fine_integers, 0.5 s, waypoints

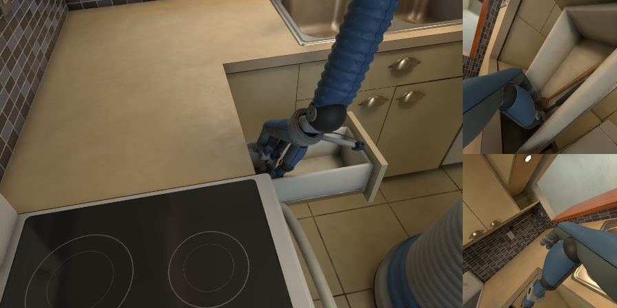R 731 -140 1150, 28 88 -38, 96 -24 15, 154, tips 26 -17 196, 37 167 199, 7 168 200, -22 168 194. L 681 330 781, 21 40 -89, -67 73 17, 3, tips 26 -54 198, 29 -96 200, 11 -70 120, -18 -65 106. Camera 360 912 1535, 44 -55 -71, -82 -57 -5
73068,-14043,115048,-16774,-14476,-12634,15360,2631,-1731,19637,3711,16702,19851,696,16783,19960,-2207,16841,19372,68061,33025,78127,-9498,25909,4459,288,2647,-5445,19794,2905,-9608,19995,1099,-7037,11952,-1845,-6456,10603

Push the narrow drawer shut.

73003,-14060,115083,-16798,-14489,-12630,15360,2630,-1731,19637,3712,16702,19851,695,16783,19960,-2208,16840,19372,67540,32537,89263,-9505,25999,4445,0,2649,-5845,19795,2905,-9204,19999,1097,-7038,11965,-1855,-6526,10559
